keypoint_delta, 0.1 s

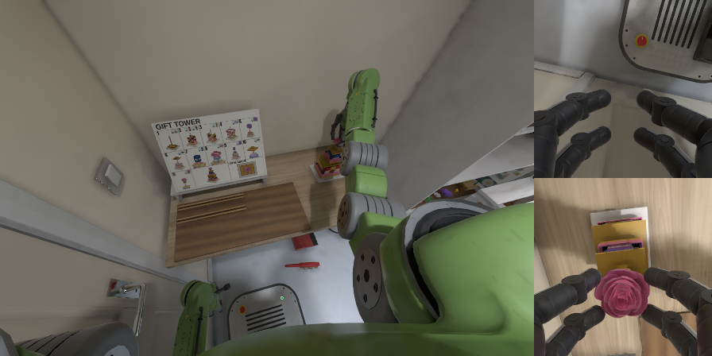R 323 541 611, 0 100 0, 15 0 -99, 35, tips 18 -25 147, 18 26 147, -18 24 146, -18 -25 146. L -225 930 38, 0 100 0, 43 0 -90, 21, tips 18 18 146, 18 -18 147, -18 -18 147, -18 18 147. Base. Head -14 53. Camera 1620, 0 80 60, 100 0 0

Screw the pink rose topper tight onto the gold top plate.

R500500500503501483498501516t500506498i500491497m500493498r500508498 L500500500502500496498500504t500500500i500500500m500500500r500500500 B500500500
